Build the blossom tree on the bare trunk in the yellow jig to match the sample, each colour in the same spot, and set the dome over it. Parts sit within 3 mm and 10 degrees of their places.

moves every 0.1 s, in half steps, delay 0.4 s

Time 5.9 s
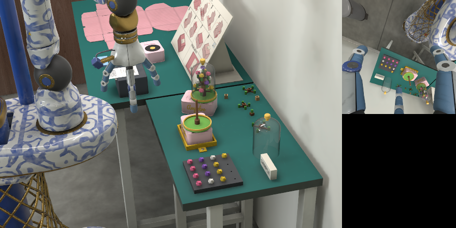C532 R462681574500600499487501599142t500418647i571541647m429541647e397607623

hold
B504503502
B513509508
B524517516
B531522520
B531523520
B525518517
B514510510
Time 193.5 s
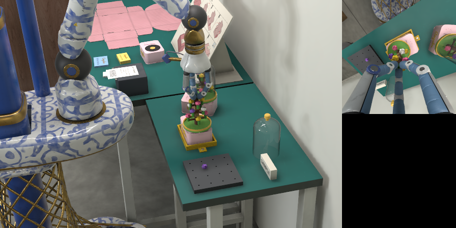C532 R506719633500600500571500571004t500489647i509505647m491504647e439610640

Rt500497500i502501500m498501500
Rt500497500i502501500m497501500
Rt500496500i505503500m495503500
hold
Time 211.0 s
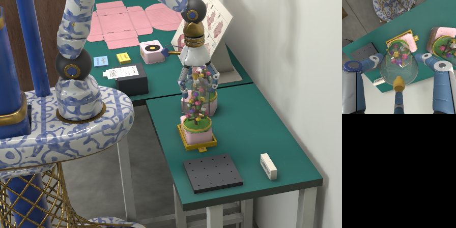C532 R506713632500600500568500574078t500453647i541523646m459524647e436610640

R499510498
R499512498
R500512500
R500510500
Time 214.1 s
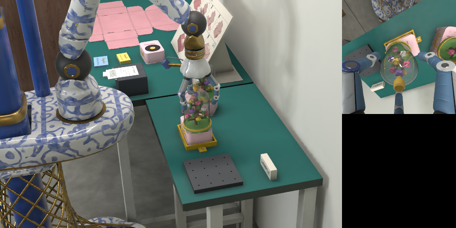C532 R506722632500600500568500574092t500446647i547527646m453527647e441611640

R478440495m495503500
R456452490
R433456485
R423460481
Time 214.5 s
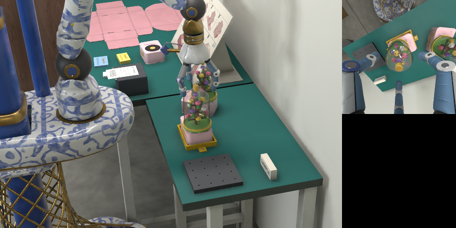C532 R505709632501600500568500574094t500444647i547527647m452527647e434609640

R427464481
R446474488
R463482493
R482492495
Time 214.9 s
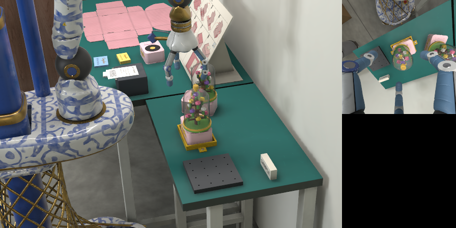C532 R495698630501600500568499574103t500440647i551530647m448530647e421607639

R492496497
hold
hold
hold
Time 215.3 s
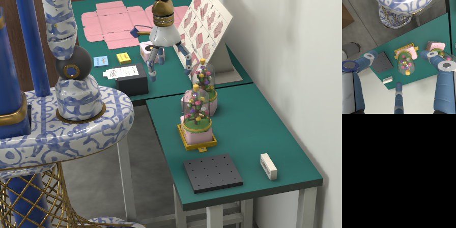C532 R484693628501600500568499573103t500440647i551530647m448530647e407607639

hold
hold
hold
hold
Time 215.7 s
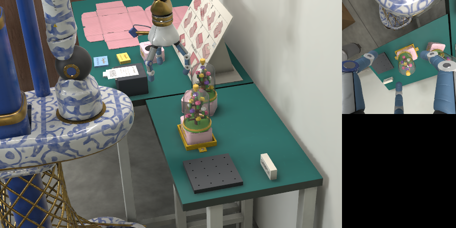C532 R484693628500600500568500573103t500440647i551530647m448530647e407607638

hold
hold
hold
hold
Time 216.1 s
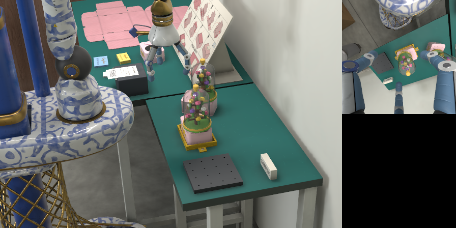C532 R484693628500600500568500573103t500440647i551530647m448530647e407607638

done
